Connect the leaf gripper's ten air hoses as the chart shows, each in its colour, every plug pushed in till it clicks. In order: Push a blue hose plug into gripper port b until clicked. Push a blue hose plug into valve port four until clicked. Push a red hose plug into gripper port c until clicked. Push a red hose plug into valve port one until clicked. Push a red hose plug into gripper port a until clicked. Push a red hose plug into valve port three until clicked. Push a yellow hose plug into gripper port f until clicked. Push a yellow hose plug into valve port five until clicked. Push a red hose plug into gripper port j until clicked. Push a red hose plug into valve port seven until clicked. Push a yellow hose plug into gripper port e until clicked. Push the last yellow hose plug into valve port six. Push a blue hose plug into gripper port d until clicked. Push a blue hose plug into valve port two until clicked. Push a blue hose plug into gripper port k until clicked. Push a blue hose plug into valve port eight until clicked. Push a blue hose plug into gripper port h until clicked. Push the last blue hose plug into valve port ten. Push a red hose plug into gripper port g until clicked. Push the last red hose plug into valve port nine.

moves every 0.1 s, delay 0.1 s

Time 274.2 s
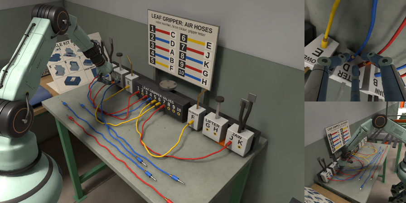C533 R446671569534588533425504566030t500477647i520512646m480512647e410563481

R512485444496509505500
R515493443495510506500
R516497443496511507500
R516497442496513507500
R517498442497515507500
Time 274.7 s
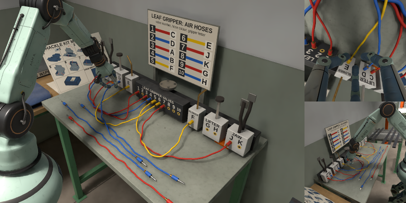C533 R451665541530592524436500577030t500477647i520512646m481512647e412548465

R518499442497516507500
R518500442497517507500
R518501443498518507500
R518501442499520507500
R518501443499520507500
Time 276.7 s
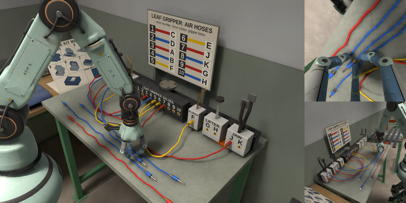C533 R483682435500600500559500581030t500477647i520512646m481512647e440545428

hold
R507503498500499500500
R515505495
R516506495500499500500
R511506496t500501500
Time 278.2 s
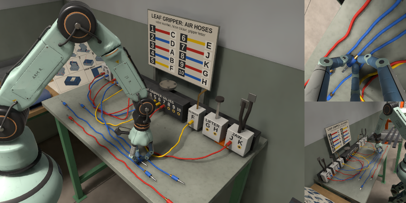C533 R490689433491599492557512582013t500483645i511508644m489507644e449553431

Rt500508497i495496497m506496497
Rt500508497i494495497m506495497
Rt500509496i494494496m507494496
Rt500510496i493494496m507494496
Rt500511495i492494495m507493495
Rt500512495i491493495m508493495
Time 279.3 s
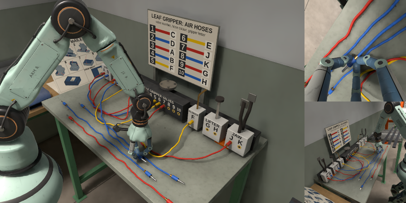C533 R489682434495600492555509583008t500485645i508507643m494507642e443548430

R484457533501481496500t500514493i489491492m510490492
R482464541501476497500t500516492i487489490m512489490
R481469546501474499500t500518490i485488488m514488488
R481473549500472500500t500519489i484487487m515487487
R482478552499471500500
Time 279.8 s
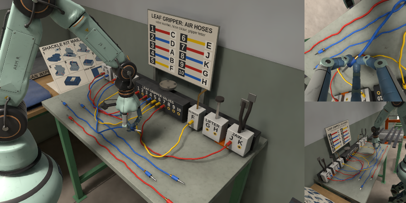C533 R480660453505600495522504598007t500485645i507507643m495507643e421535431

R483484555499470500500t500519490
R487491557498470501500
R490498558497471502500
R493508558497473503500
R496515557496475503500
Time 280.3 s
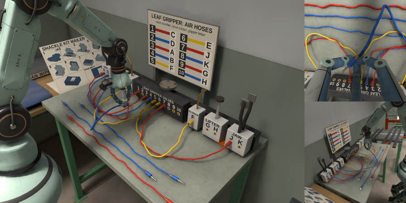C533 R471653483508600494467508594007t500486645i507507643m495508643e417536439

R499521556495477502500
R502526555496479502500
R504529552497482501500
R506530551498484500500
R509528546499487500500
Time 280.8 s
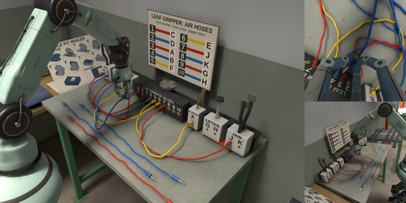C533 R470664513507599488431514571007t500486645i507507643m495508642e426552462

R512526539500491499500
R514521528501495498500
R513515517
R509508507502500499500
Rt500513493i490491493m508489493
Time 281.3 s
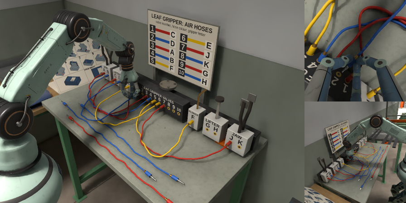C533 R476677532510599488421516559007t500486645i507507643m495508642e431570476

Rt500512494i491491494
R500499500
Ri491491493m508490493
hold
R503500501498499502500
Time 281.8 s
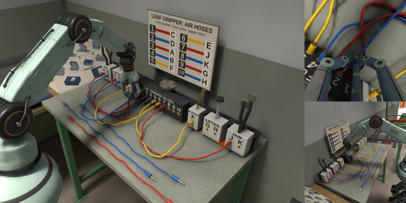C533 R477677532511599489421515560007t500485646i507507643m495508643e431570476

R505499502497499503500
R505499503497499504500
R505499504498499502500
R504500504
R503500504
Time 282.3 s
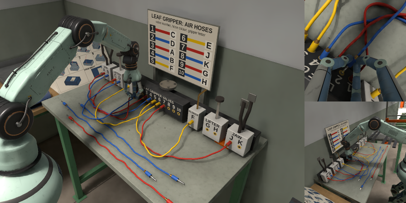C533 R479677534507599485420514558007t500485646i507507643m495508643e433575478

R504500504
R504500503501500499500
R503500503504500496500
R503499503508500492500t500514492i490490492m508489492
R503499503511500489500t500516491i487489490m510487490
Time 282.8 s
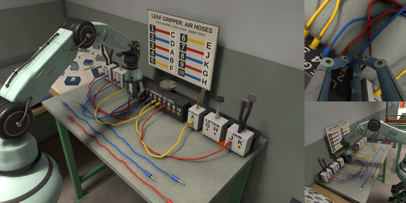C533 R481677535509599487420515558007t500485646i507507643m495508643e433575478

R503499503512500487500t500518490i485488489m512486489
R503499503512500488500t500519489i484488487m513485487
R502499503508500493500
Ri484488488
R501499501501500499500
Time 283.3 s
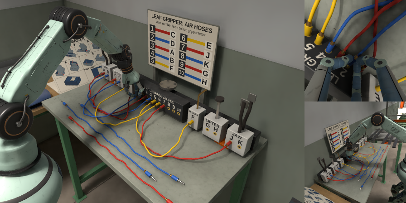C533 R482677537528596505423519561006t500485645i507507643m496508642e429565474

hold
hold
R500500500501500499500t500513493i489492492m510490492
R499500500502500498500t500504498i497497498m503497498
R499500499504500496500t500499500i501501500m499501500
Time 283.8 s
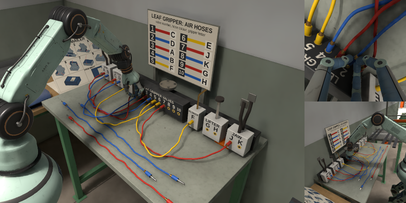C533 R482677537529596506423519561006t500485645i507507643m495508643e429565473

R499500499504499495500t500497500i503501500m497502500
R499501499503499496500t500495500i504502500m496503500
R499502499503500496500m497502500
R499502498504500496500t500498500
R498502498504499496500t500502501i504499504m495497504
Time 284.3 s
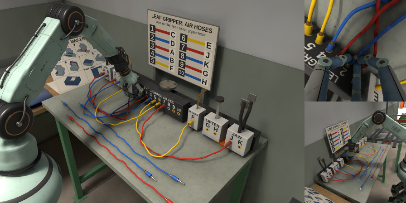C533 R482677537536593513424521562015t500481645i511509643m492510643e427562472

R498502498504499494500i504499504
R498502498505499494500t500503501i502499503m497497503
R498501499504499497500t500504501i498498501m502498501
Rt500499500i497497500m504498500
Ri501500501m505497500
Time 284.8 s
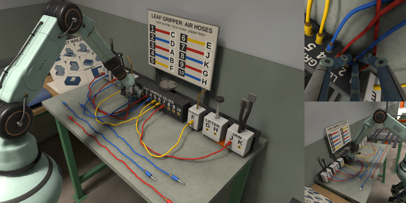C533 R481678536543588520425522563016t500483647i513508646m487507647e425560471

Rt500509496i493495496m509495495
Rt500522490i479487485m522487484
Rt500526487i474485480m526484479
Rm522485482
Rm521484482
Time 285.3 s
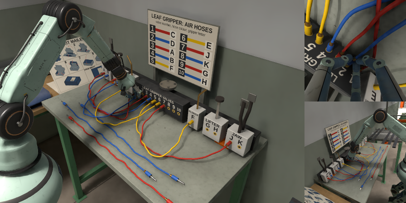C533 R481678536543588521425522563006t500484646i506507644m495507644e425560471

Rt500524486m522484481
Ri479484482m523483480
Rt500525485i478484481m523483479
R501501502t500527483i476483478m525482476
R503501504500501500500m526481476
R505501506t500529482i474482476m527481474
R507501508501502500500t500530480i472480473m529479471
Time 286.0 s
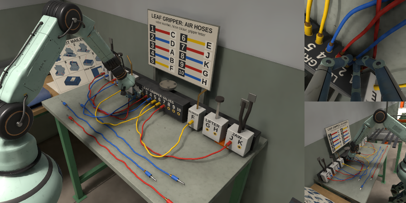C533 R482678536543588520426522563005t500485646i505507643m495507644e425560471

R508501509502502500500
R510501511502501501500
R512501512502501500500
R513502514m527479472
R509503511501500500500
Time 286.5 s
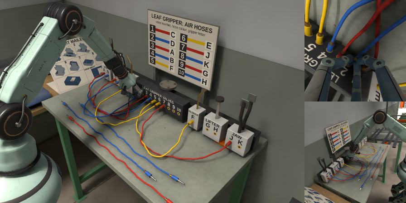C533 R483677538543588520428520566005t500486646i507507644m497508644e426562472

R506501507
hold
hold
R502502503
R498502500
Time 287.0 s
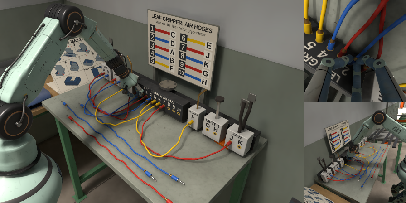C533 R484678539543588519428520567005t500486646i507507644m497507644e427563472

R498502500
Rt500529481i472481473m527480472
Rt500522488i480485483m519485482
R500502501t500505497i498496497m501496496
Rt500493501i512504503m487504502
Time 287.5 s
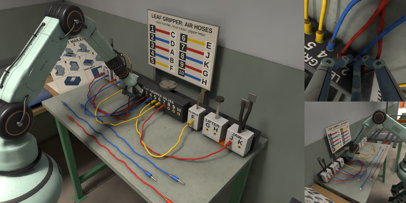C533 R484678538543588520428520567005t500485646i506507644m496507644e426562472

R499502500t500492501i515505503m485505503
R498501498t500492500i516506503m487504503
R497500498t500496500i513505502m489503502
R497499498t500499500i510504502m490503502
R497498497m491503502
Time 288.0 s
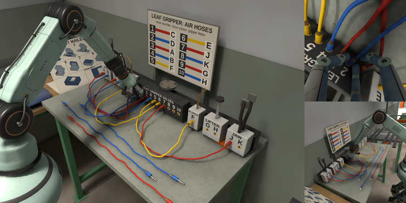C533 R483678538543588520428520566026t500477646i519511646m485510645e426561472

R497499498
Rm495501501
R500500500i503502501
Ri502502501
R499498499i501502501m498501501
R496488497i500502500
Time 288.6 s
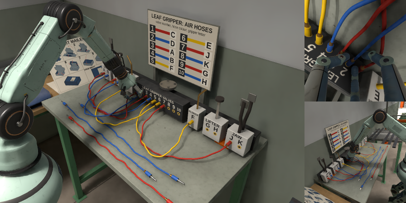C533 R482678537543588520428520566034t500477646i524512647m478512647e426560471

R492477492i499501500m500501501
R484470485497500502500m503499499
R479469479493501505500i497499499m504499499
R477475477490502509500i497498499
R476482477490502513500
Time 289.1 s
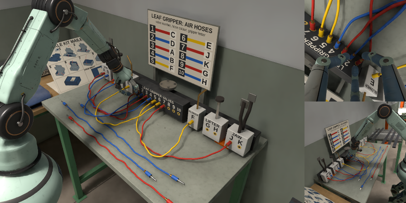C533 R476666531541590516428521566033t500477646i522513647m479512647e420551464

R478488478491501516500
R480490479492501517500
R481491481495500516500
R482492483497500515500
R485494485498500513500
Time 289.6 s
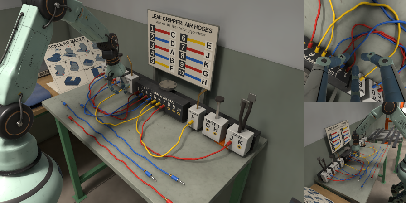C533 R463658519516599503424510565030t500477646i520512646m480512647e418545456

R488495488498500509500
R493497493499500505500
hold
hold
hold
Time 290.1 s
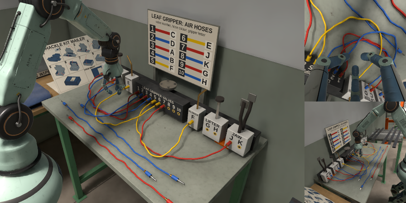C533 R458656513502600501424501564030t500477646i520512646m480512647e418543453

hold
B500497500
B499492500
R501500499 B499487500
B499482500
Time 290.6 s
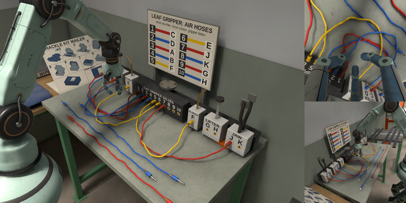C533 R458656513502600500424501564030t500477646i520512646m480512647e419543452

B499478500
B498475500
B498473500
B498470500
B497467500
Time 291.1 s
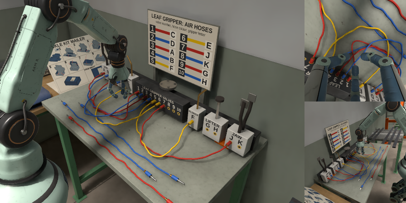C533 R467656503502600500424501564030t500477646i520512646m480512647e427543443

B497465499
B497464499
B497463500
B498462500
B498463500
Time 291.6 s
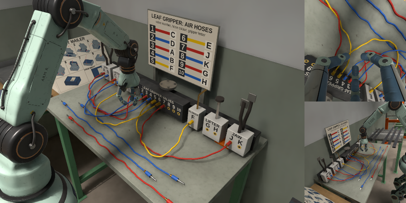C533 R479656488502600501424501565030t500477646i520512646m480512647e440543428

B497464500
B497465500
B497466500
B498468500
B498470500
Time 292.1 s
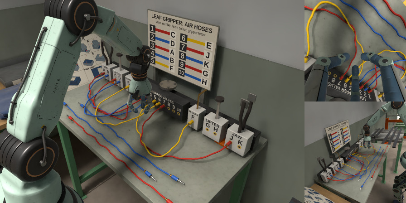C533 R492656473502600501424501565030t500477646i520512646m480512647e452543413

B498474500
B498477499
B499481499
B499485500
B499490500
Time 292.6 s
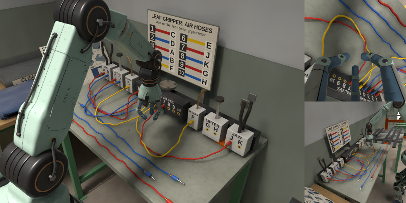C533 R501656462502600501424501565030t500477646i520512646m480512647e461543403

B500494500
hold
hold
hold
hold
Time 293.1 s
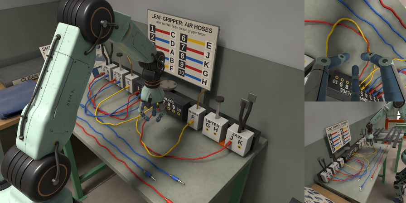C533 R503656460502600501424501565030t500477646i520512646m480512647e463543400

hold
hold
hold
R503506488498503501500
R507511475497507502500
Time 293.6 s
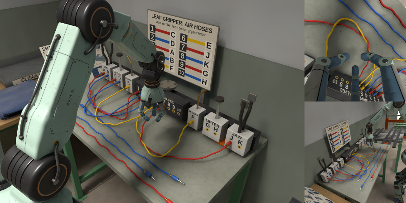C533 R503657460502600500424501565030t500477646i520512646m480512647e463543400

R510513466498515502500
R510513460499524501500
R510511461500528499500
R509509465501530498500
R508508468502530499500
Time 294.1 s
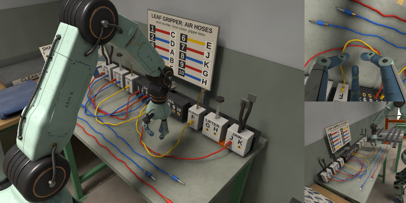C533 R509663440500600498454501589030t500477646i520512646m480512647e466542395

R508508469502529499500
R508510470502529498500
R507511471502529498500
R507513471501530499500
R507516471500529500500
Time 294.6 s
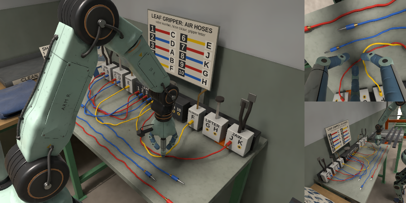C533 R513669424502600503509497600030t500477646i520512646m480512647e468539388

R507522474500527500500
R506525479499523501500
R504524484498517502500
R503519489498510502500
R502511494499505501500
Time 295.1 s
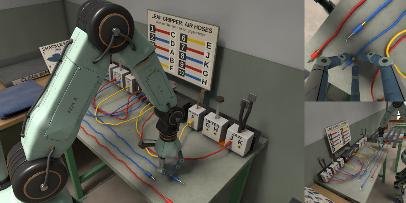C533 R516681412500600501549499587030t500477646i520512646m480512647e476544388

hold
hold
hold
R508502499
R515504499
R516505499500501500500
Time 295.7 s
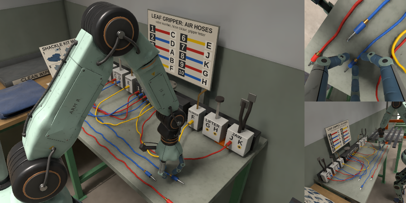C533 R518683411500600500551500586030t500477646i520512646m480512647e479546389

R512506500
R505509499t500505498i493496497m507496497
R502510500t500504500i496498500m504498500
R500509500t500502500i499499500m501499500
R500507500499500500500t500504499i496497498m505497498
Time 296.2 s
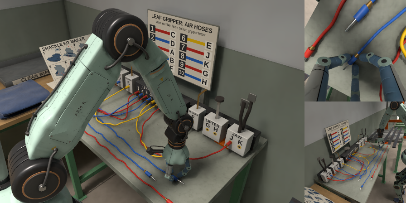C533 R523687411500600500552500585022t500480645i516509645m484509645e484550390

R501503501495500504500t500503501i498499501m503498501
R501502502491500508500t500503501
R501501502493500506500t500497501i499499502m496502502
R500503501i497499501
Ri497498501m496503501
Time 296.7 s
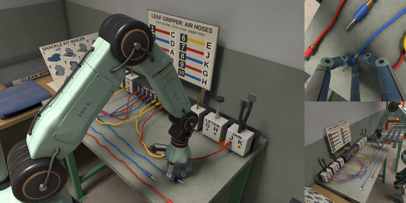C533 R524688411493599491552511585017t500481647i514508646m487507646e487553393

R500503499i497499501
Ri497498501
Ri496498500
hold
Ri496498500
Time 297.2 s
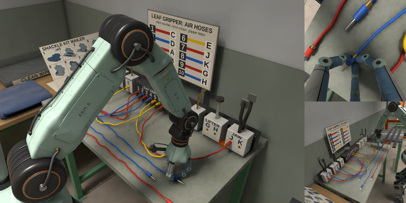C533 R523688411492599491552511585017t500478647i509505646m485508645e487553393

Rt500506498i495498498m504498499
Rt500514494i486492491m514492493
Rt500522489i479488483m522487485
Rt500520489i480486483m520489486
Rt500520490i481485484
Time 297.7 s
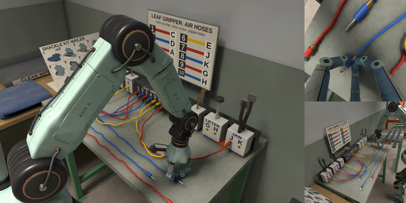C533 R523689411492599491552512585006t500482646i504504644m492505643e487553393

R500500500i480486483
hold
R500500500t500517491i483487486m515491490
Rt500513494i487490491m511493494
hold
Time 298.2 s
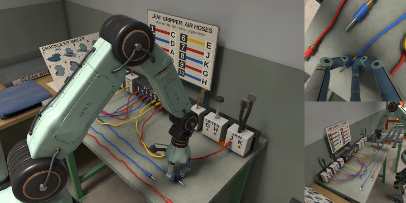C533 R523688411492599491552512585005t500483645i503505644m492505643e487553393

Ri487489490m511493493
hold
hold
R500485499501499498500
R501468499503498496500
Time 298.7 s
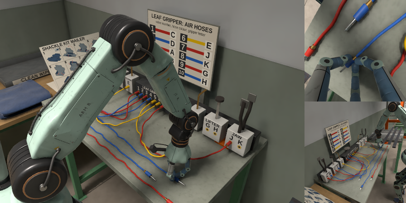C533 R523688411492599491552512585006t500483646i503505644m492505643e487553393

R503453496504496494500
R507446491505494493500
R511443488505493492500t500515493i485489489m512493492
R513444486504493492500t500517492i483487486m515491490
R515444485504492491500t500519490i480486484m517490488
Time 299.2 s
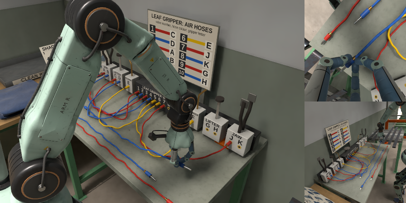C533 R527663408505600499545499589006t500483646i503505644m492505643e470538381

R516445484503491491500t500520489i480485482m518489486
R516445483502491491500i479485482
R517445483501490490500
R517446483500489489500
R516446482499489489500m519489486
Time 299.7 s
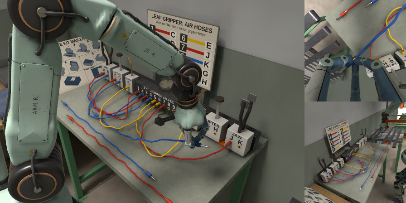C533 R536632399522597507527487595005t500483646i503505644m492505643e450529369

R516445482498488489500t500517491i482486485m516490489
R515451483497487491500t500519490i481486484m518490488
R515476491496485497500t500520489i480485482m519489486
R516506502494482504500
R520531514493480509500t500517491i482486485m516490489
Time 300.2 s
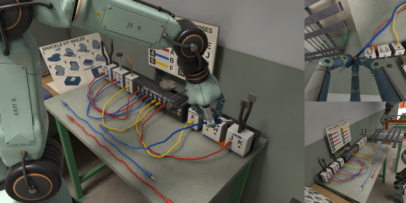C533 R544607391535593511501488599005t500483646i503505644m492505643e440527365

R522545522494478512500t500514493i486489489m512493492
R522552525495477513500
R522552525497477511500i485488488m513492491
R522551525498479510500t500517491i483487485m515491489
R522551526499479509500t500519490i480485483m518489487
